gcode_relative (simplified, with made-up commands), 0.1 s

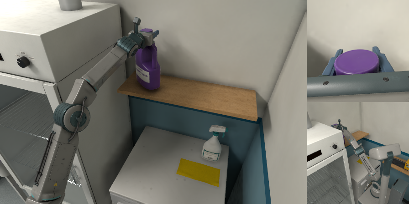R 856 -94 1579, 100 -9 0, -9 -100 0, 56. Camera -84 -452 1885, 76 28 -59, 34 -94 -1

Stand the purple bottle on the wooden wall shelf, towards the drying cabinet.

G91 G1 X-0.1 Y0.0 Z-2.3 A0.0 B0.0 C0.0 S46.1
